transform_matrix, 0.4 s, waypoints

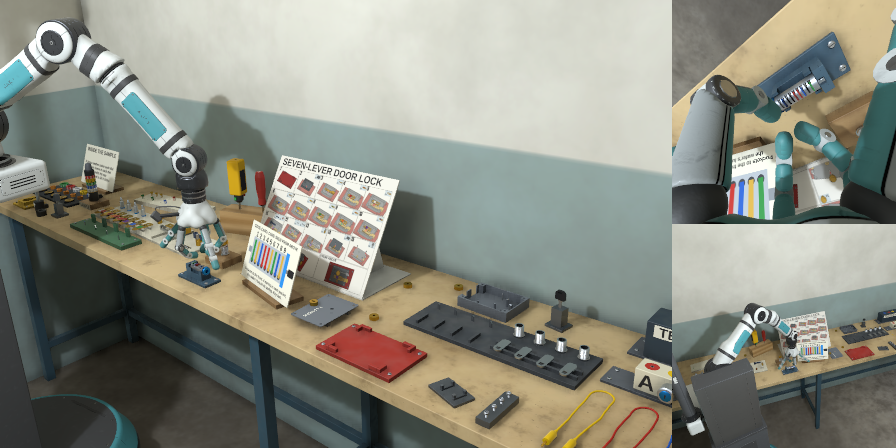R 272 -534 75, 0 0 -100, 99 -17 0, 20, tips 0 -18 133, 113 -37 129, 11 15 132, -11 15 132, -112 -37 130. Base. Camera -876 -1740 750, 77 53 -35, 55 -83 -5
matrix: 0.169 0.986 -0.003 0.272 0.986 -0.169 -0.001 -0.534 -0.002 -0.003 -1.000 0.075; gripper: 0.020; thumb: 0.000 -0.018 0.133; index: 0.113 -0.037 0.129; middle: 0.011 0.015 0.132; ring: -0.011 0.015 0.132; little: -0.112 -0.037 0.130
base: 0.000 0.000 0.000

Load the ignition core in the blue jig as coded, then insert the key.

matrix: 0.156 0.988 -0.003 0.353 0.988 -0.156 -0.002 -0.413 -0.003 -0.003 -1.000 0.095; gripper: 0.021; little: -0.113 -0.037 0.129
